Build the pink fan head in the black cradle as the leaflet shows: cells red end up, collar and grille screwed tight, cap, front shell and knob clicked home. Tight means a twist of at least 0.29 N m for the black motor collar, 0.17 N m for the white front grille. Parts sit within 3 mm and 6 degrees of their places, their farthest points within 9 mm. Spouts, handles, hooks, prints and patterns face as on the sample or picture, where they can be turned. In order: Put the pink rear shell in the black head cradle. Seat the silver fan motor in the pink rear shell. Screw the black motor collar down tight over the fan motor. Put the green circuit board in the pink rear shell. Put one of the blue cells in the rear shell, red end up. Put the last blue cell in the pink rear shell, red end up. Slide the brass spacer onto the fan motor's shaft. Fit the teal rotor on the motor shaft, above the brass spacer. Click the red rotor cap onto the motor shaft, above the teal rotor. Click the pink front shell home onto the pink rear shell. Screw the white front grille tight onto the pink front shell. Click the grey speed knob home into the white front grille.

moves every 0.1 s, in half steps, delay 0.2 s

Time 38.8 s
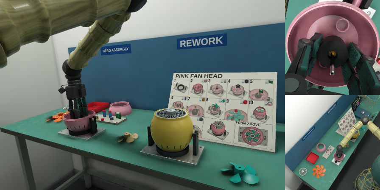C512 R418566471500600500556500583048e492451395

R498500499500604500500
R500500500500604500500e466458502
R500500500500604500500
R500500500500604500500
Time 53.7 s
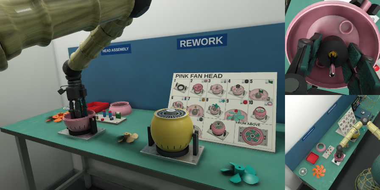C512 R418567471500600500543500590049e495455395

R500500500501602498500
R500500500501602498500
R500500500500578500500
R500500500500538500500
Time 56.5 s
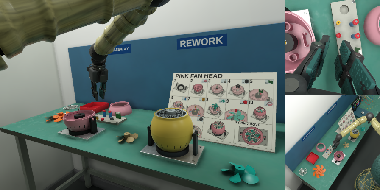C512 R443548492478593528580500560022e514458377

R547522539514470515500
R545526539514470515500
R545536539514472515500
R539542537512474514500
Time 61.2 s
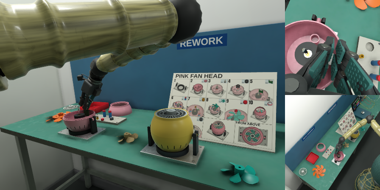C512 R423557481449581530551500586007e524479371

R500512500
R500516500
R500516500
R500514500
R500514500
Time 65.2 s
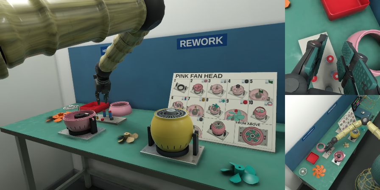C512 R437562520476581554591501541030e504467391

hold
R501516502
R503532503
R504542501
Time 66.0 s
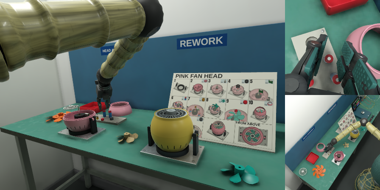C512 R438571521476581553592501540030e503473394

hold
hold
R500498500500500500470
hold
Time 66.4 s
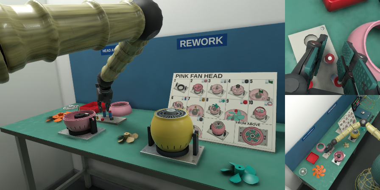C512 R438573521476581553592501540030e503474394

hold
hold
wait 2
R498482499
R499460498
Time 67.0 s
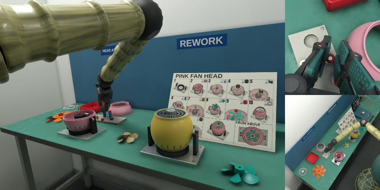C512 R438573521476581553592501540016e503474394

R496432493500498500500
R489420482500494500500
R472424460500484500500
R456440438500474500500
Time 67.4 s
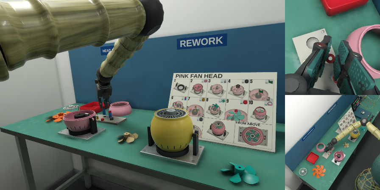C512 R437563520475581553591501541016e505467390

R447452427500468500500
R445462420500466500500
R444470418500466500500
R442476417500466500500
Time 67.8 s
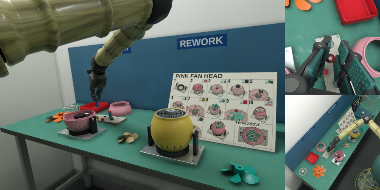C512 R428550506466581548582500558016e511463382

R440488417500464500500
R442502417498464499500
R448528425498468499500
R459548437499474502500
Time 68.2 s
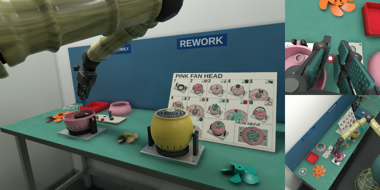C512 R415546488456581539564499577016e516465377

R472552462499484502500
R488544484500492500500
R495526494
hold
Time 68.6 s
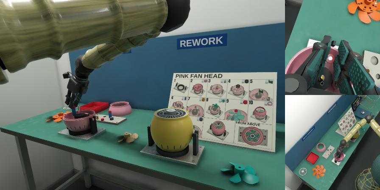C512 R408555477450581531551499586016e518473377

hold
hold
R498508501
R498514501
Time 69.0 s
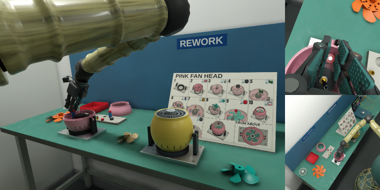C512 R408557477450581531551499586016e518473378

R499516502
R500514500
hold
hold
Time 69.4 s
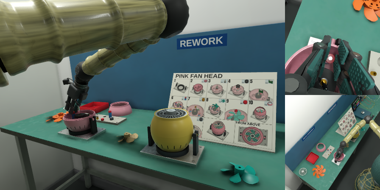C512 R408560477450581531551499586016e518475378

hold
R500500500
hold
R500506500
R500512500e497498503
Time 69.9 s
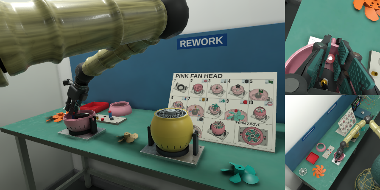C512 R408561477450581531551499586016e518475378

R500514500
R500512500498500499500
hold
hold
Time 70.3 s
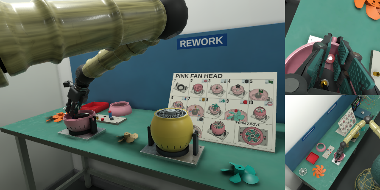C512 R407563477450581530551499586016e517475379

hold
R500500500500500500510
R500500500500500500508
hold
hold
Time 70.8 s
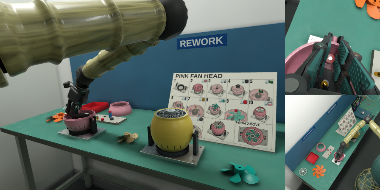C512 R408564477450581530551499586020e517476379

hold
hold
hold
hold
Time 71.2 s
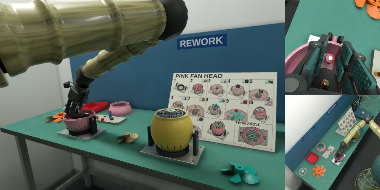C512 R408564477450581530551499586025e517476379

hold
R500482500
R503462503500502500500
R521450521500510500500
R542450542500520500506
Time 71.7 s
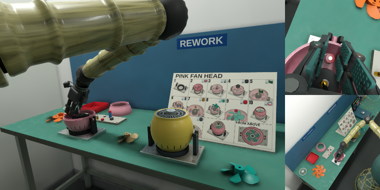C512 R408561477450581530551499586025e517474378

R560464558500528500500
R569482567500532500500
R573498570500534500500
R572508572500534500500
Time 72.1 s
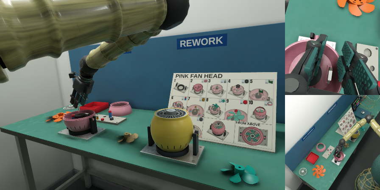C512 R418552487455581538564500577031e517468377

R572512572500534500500
R573518570500534500500
R567524567500532500500
R563532561500530500500
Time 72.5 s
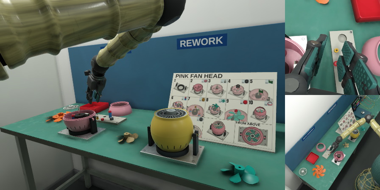C512 R434554503466581547581501558031e514466380

R547532544502522501500
R528530525502514499500
R511518512501508498500
hold
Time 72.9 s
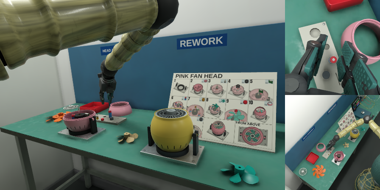C512 R446561514474581553591501542031e511468384

hold
hold
R502516501
R506532502
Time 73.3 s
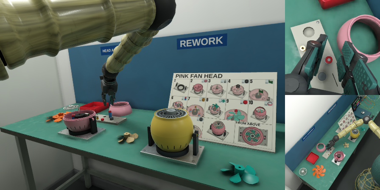C512 R447562515476581554592501540031e511468384

R506542502
R502540501
R498532499
R498524499
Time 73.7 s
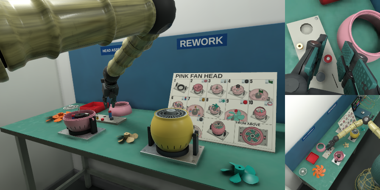C512 R448569515476581553592501540031e511473386

R500514500
hold
hold
R498498499500500500470
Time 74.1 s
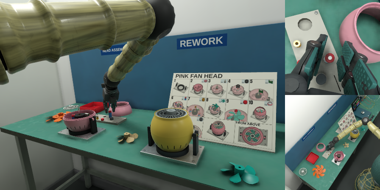C512 R448573515476581554592501540031e510474387

hold
R500500500
hold
hold
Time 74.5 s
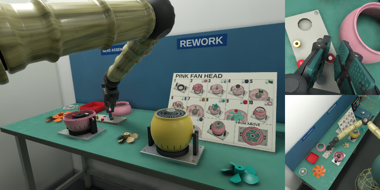C512 R448573515476581554592501540017e510474387

hold
R500480500
R497458495500498500500
R489438474500490500500
R478430449500482500500
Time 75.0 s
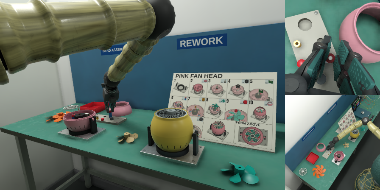C512 R448570515476581554592501540016e511472385

R474428434500476500500
R468432425500472500500
R466438420499470502500
R464444418499468502500
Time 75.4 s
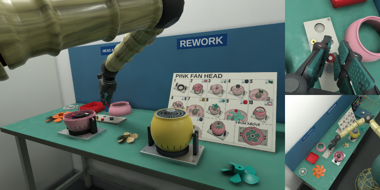C512 R443556504469581550585500552016e518466375

R466452414498468501500
R463462409498466499500
R462480407500464500500
R461502409499466502500
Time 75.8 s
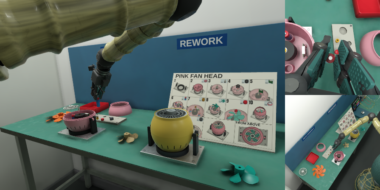C512 R436544486458581542571501570016e526466363

R468538425498472501500
R478566447498480501500
R488568471499488502500
R495552488
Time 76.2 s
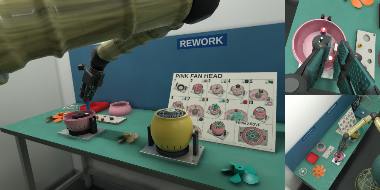C512 R429548468450581531554501584016e531473358

R497526497
hold
hold
hold
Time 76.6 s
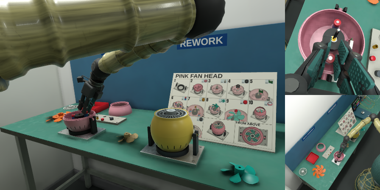C512 R428557465448580530551501586016e531477359

R500508500
R498514499
R498516499
R500514500
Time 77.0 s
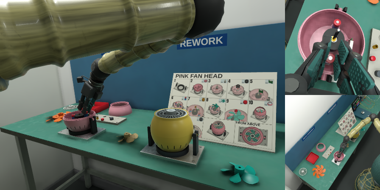C512 R428558465449581530551501586016e531478359

R500510500
hold
hold
R498498499
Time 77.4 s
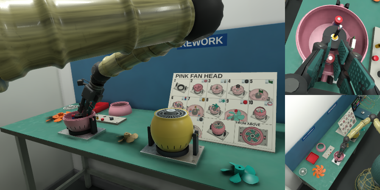C512 R428561465449581530551501586016e531479359

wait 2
R500506500
R500514500
R498514499
R498510499
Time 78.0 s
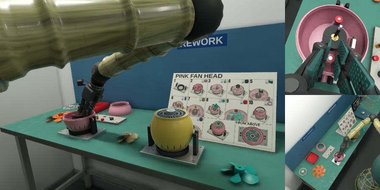C512 R428562465449581530551501586016e531479360

hold
R500502500498500499500
hold
hold
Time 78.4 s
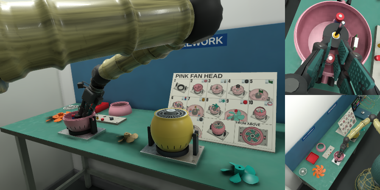C512 R428564465449581530551501586016e531480360

R498502499500500500510
R498502499500500500508
R500500500
hold
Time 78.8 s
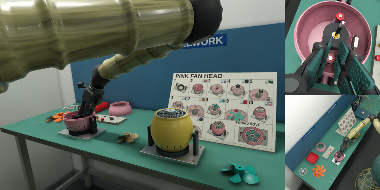C512 R428564465449581529551501586026e531480360

hold
hold
R499482502
R499462504
R499440516500504500500
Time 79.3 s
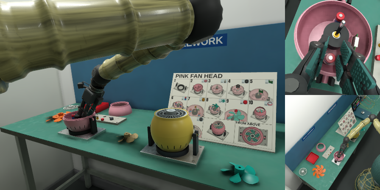C512 R428564465449581529551501586025e531479360

R500432534500508500500
R500452563499512498500
R498482587499516498500
R500508596500518500500e458486562
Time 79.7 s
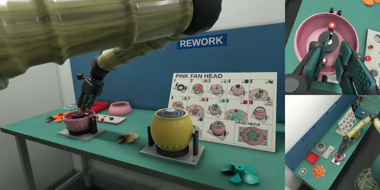C512 R428551471450581532555501584025e528473363

R500524594500520500500e458498562
R502536590501520498500e458510562
R502546589501518498500e456514562
R500552582501516498500e457520558
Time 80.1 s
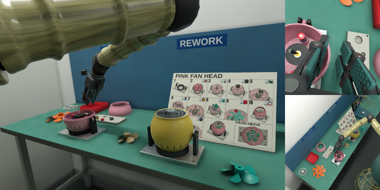C512 R428553491455582537565502576025e519473377

R501554571501516498500
R501550551502512499500
R499540529502508499500
R501522511
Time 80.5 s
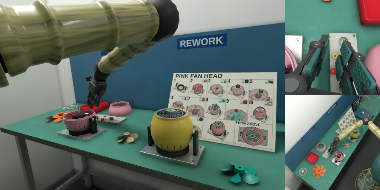C512 R428564508460582541573501568025e510478387

hold
R501500498500500500500
R500500500
hold
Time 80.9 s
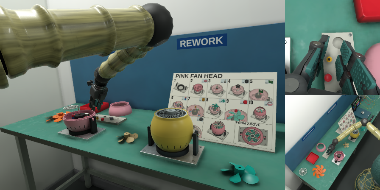C512 R428568510462582543575501566025e509479389

R500504500
R502516501
R503532503
R503546503
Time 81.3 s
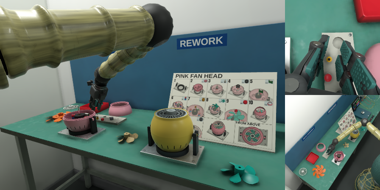C512 R428569510462582542575501566025e509480389

R501548502
R500538500
R498526499
R498512499
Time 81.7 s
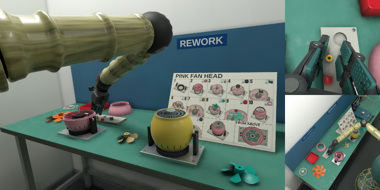C512 R429578511462582542575501566025e509486391

hold
hold
R500498500500500500476
hold
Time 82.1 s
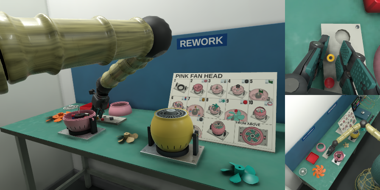C512 R429581511462582542575501566025e509487391

hold
hold
hold
hold
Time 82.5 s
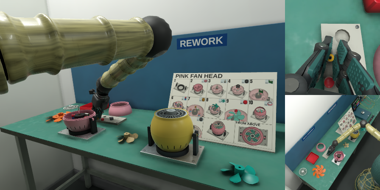C512 R429581511462582542575501566013e509487391

R500482500
R498462499
R497438491500504500500
R494426479500508500500
R488424459500514500500
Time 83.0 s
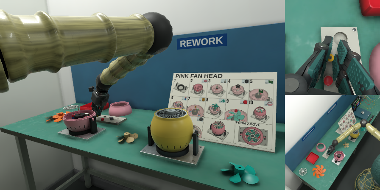C512 R428573510462582543576501565013e509482389

R483432438500520500500
R480440427498524499500
R478446422498524499500
R478450422498526499500
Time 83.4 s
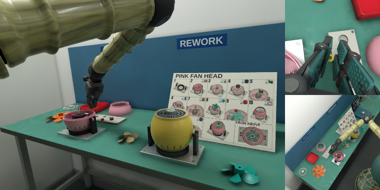C512 R425558498469582549584500554013e509459383

R478454420498528499500
R477460418498528499500
R478468422500526500500
R484488443500520500500
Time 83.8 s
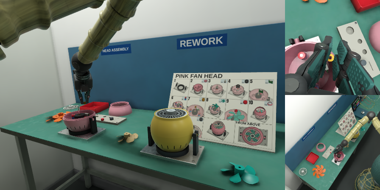C512 R421547481479582554593500536013e506440375

R490504464498512499500
R493508483498506499500
hold
hold
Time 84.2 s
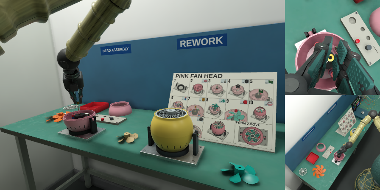C512 R418546472485582556597500525013e507438372

hold
R500508500
R500516500
R500516500
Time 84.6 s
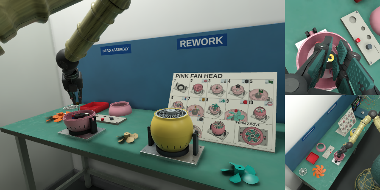C512 R418547471485582555597500525013e507438373

R500514500
R498508499
hold
hold
